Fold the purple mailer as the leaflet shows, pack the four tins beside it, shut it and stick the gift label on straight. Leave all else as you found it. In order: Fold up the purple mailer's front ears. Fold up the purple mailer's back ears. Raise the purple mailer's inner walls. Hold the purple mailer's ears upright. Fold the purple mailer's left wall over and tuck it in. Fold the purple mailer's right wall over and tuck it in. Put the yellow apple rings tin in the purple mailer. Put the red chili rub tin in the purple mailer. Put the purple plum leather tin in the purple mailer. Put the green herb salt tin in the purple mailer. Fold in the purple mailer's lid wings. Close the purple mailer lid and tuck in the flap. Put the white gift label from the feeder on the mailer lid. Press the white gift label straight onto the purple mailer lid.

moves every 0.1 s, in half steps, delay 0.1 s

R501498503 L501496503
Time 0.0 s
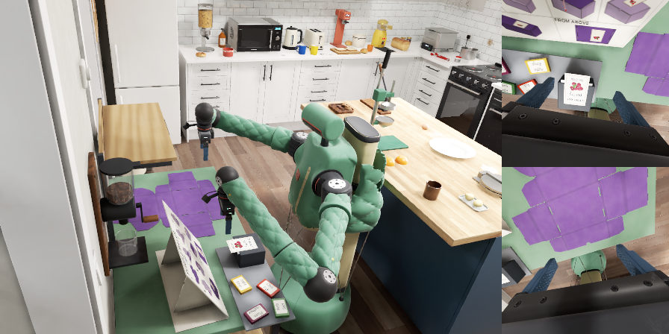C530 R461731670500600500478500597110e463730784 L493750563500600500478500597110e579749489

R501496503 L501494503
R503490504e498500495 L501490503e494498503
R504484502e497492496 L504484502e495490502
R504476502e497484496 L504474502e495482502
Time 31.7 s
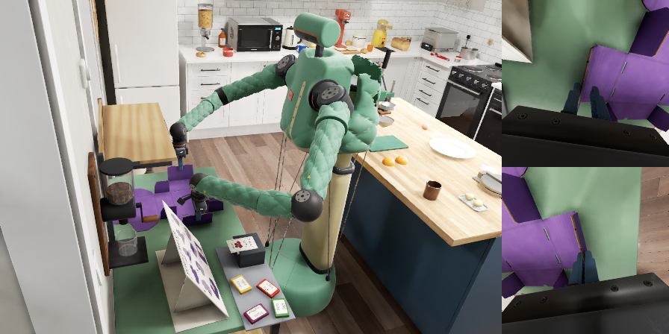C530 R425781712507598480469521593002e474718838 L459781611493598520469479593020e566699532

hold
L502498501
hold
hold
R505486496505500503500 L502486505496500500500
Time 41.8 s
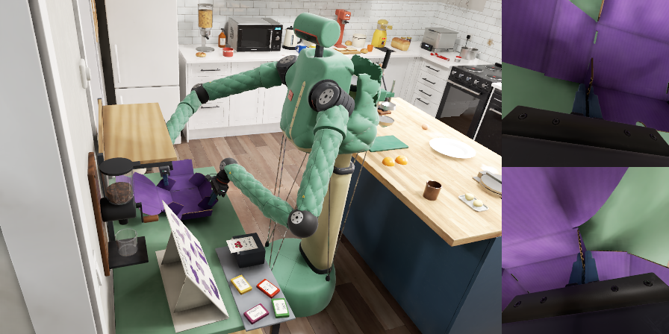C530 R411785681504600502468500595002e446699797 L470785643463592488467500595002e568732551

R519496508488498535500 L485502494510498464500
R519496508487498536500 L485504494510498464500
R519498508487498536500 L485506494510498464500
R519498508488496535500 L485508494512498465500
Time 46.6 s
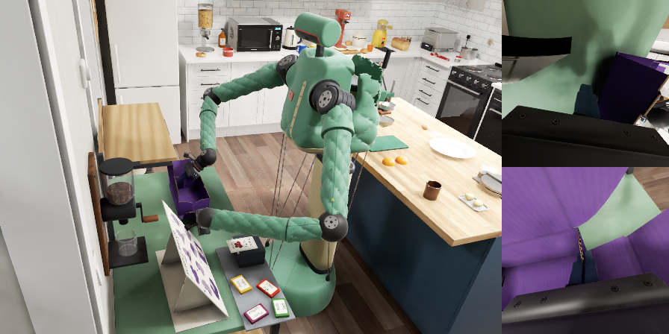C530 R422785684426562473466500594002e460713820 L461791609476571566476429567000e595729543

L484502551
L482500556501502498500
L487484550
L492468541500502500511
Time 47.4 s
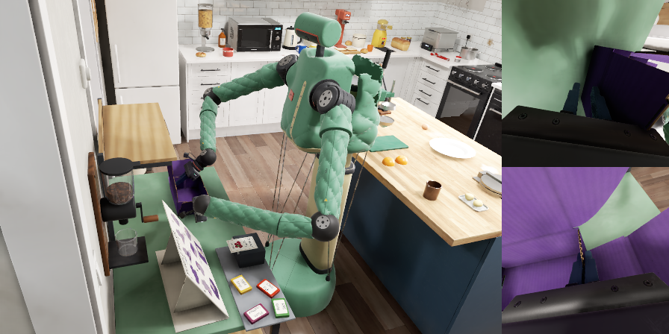C530 R422786685427563475468500595002e460713819 L456783623477570567477429566022e588731546

L493480530
L494478528498500499513
L491474529
L491472529501500498512
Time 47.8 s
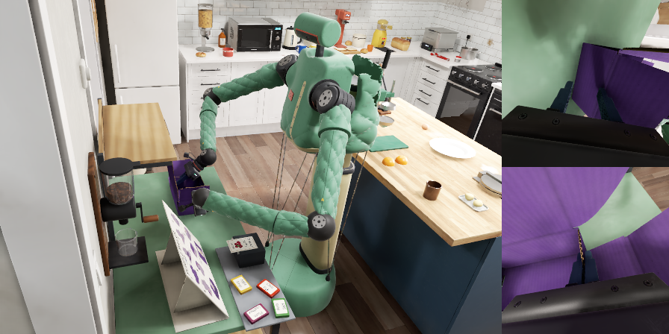C530 R423785685426562474467501594002e461713820 L454779629477571566477430567046e585732547

L489472533
L488472539500500500510
L486480547497500501500
L485490553494502499503
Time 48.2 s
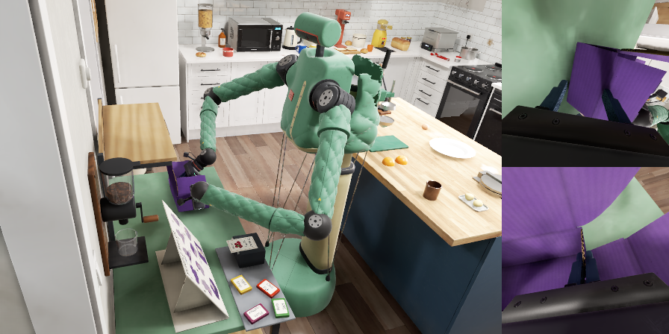C530 R422785685427563474468502595005e461713820 L452774634477571566476430567066e581732547

L486502552488502498500
L486512547481500497500
L486524543472500494500
L488526523464498492495e436492514
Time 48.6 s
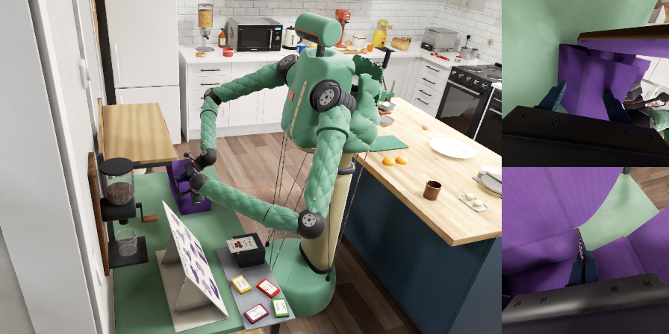C530 R423785685426562474468501595002e461714820 L450774641479577560476436573068e576732549

L494516503460498495500
L498520499459498496492
L498524499461498497500
L496526498460498499494
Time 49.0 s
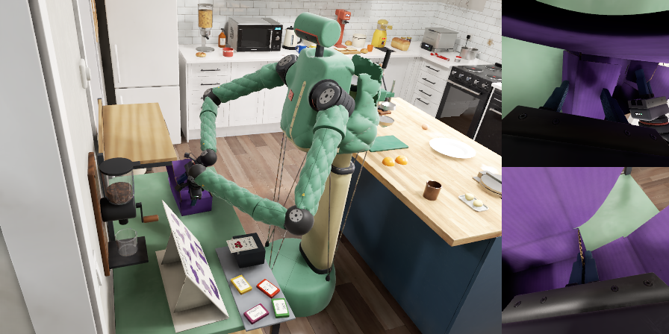C530 R423785685425561474467500594002e461714819 L448779642481591537473459587059e565730551

L494528494461496502500
L492532494461496502492
L492534489464494504500
L493536492468494505490
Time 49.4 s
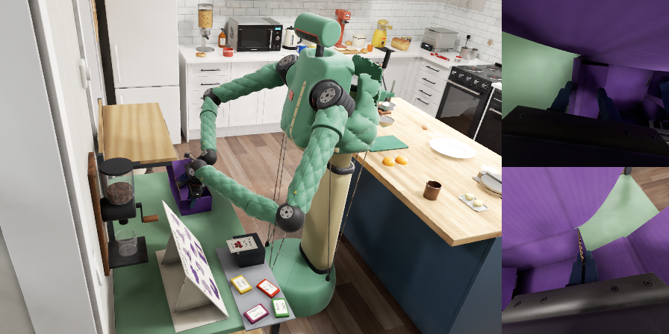C530 R423785685425561474467500595002e461714819 L447784641480597510470484594046e557730555

L494538490474496507493
L497536494484498505490
L500530491489498503500
L503514486495500502472
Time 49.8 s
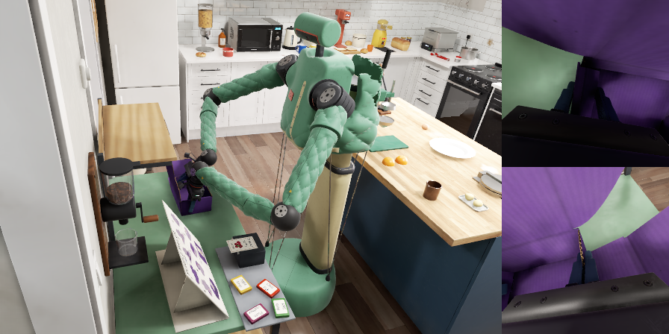C530 R423785685425561474467500594002e461714819 L446792639476597494468498595038e553732559

L507504488
L506502492500502500492
L506502494500502500494e497494496
L505500496500502500495
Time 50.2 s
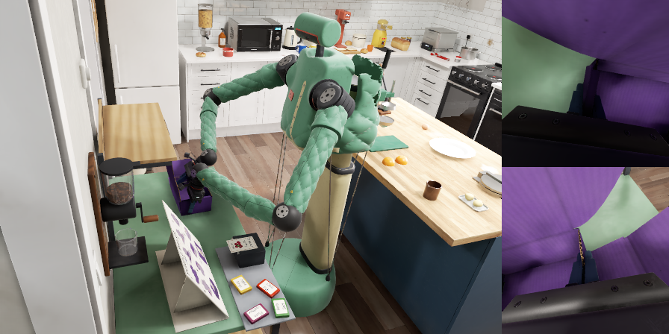C530 R423785685425561475468500595002e461714819 L446792636476597491467500594009e554732558

L505500496500502500495
L505500496502504501495
L504500497502504501500
hold
L502502496
L502506496
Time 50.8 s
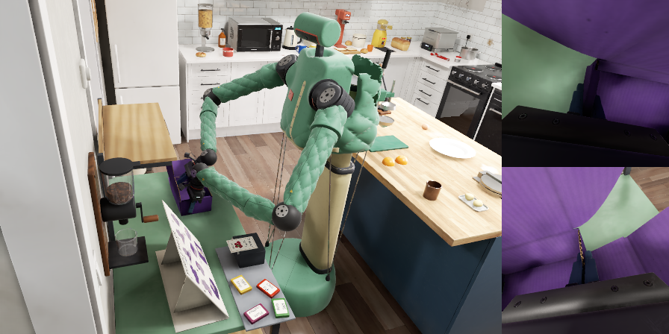C530 R423785685425561475468500595002e461714819 L447792636476597491466501594009e554731557

L502512496500506500504
L502518496
L502524496
L503530495
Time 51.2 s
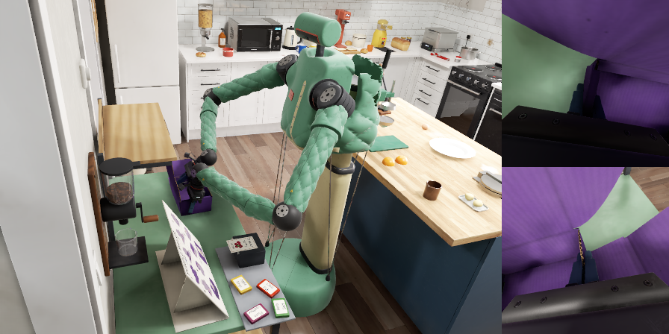C530 R423785685425561475468500595002e461714819 L447792636476597491466501594009e554731558

L505536496
L505538496
L505538496
L504538497
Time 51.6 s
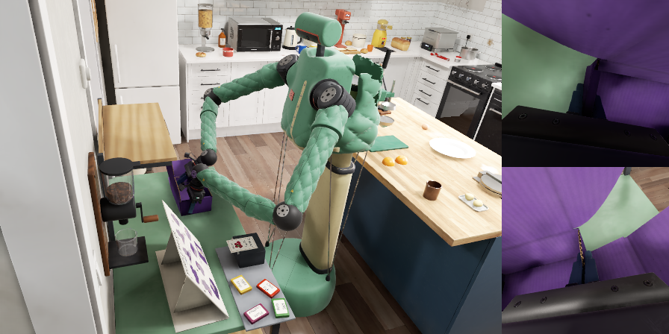C530 R423785685425561474467500595002e461714819 L446793636476597491466501594010e554732558

L504536497
L505536496
L505536496502504501508
L505538496
